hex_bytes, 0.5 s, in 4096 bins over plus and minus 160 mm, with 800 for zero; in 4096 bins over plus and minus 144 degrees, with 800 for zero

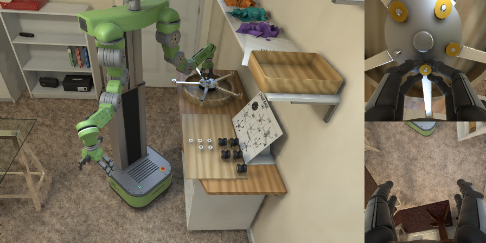R -342 1002 785, 0 100 0, 98 0 -20, 126, tips 18 -74 147, 18 74 147, -18 74 147, -18 -74 147. L 274 1101 1853, 0 100 0, -96 0 -27, 9, tips 18 12 147, 18 -12 146, -18 -12 146, -18 12 147. Base. Camera 1978, 5 65 76, 100 -7 0

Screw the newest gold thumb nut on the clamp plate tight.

8008008008008008000008008008008008008008008008008008008008037FC8057FF80154CEE3800800800800800800800800800800800800800800800
